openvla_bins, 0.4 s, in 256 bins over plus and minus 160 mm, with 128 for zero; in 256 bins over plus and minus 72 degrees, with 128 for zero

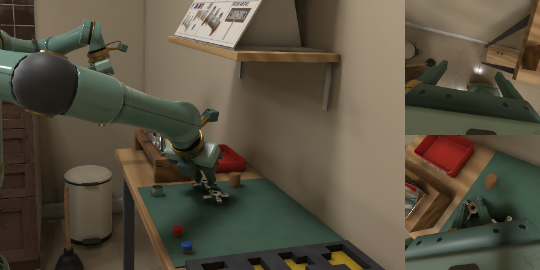R 5 98 1038, 26 60 76, 89 16 -43, 24. L -290 -131 1491, 29 90 34, 29 25 -92, 110. Base. Camera 385, 4 -97 -25

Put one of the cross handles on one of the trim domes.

117 90 118 128 128 128 0 128 128 128 128 128 128 255 128 128 128
